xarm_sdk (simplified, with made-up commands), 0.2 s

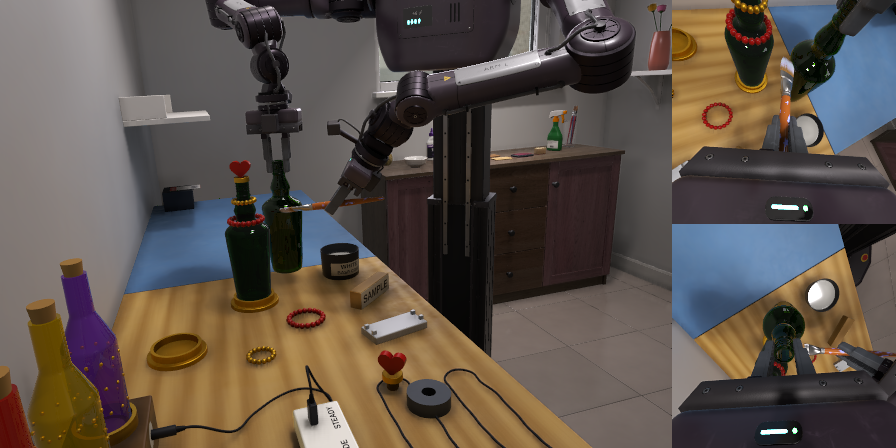R 330 -289 267, 0 0 -100, -34 94 0, 26. L 343 -153 191, 2 -63 -78, -94 -27 20, 10. Base. Camera 1203 327 429, -84 -47 -27, -47 88 -6
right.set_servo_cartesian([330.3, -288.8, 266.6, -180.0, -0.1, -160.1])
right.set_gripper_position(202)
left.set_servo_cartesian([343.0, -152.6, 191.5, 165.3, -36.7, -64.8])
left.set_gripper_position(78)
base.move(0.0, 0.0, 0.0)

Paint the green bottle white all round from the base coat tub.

right.set_servo_cartesian([329.9, -288.8, 267.6, -180.0, 0.0, -160.1])
right.set_gripper_position(0)
left.set_servo_cartesian([343.7, -136.0, 177.7, 165.3, -36.7, -64.9])
left.set_gripper_position(0)
base.move(0.0, 0.1, 0.0)
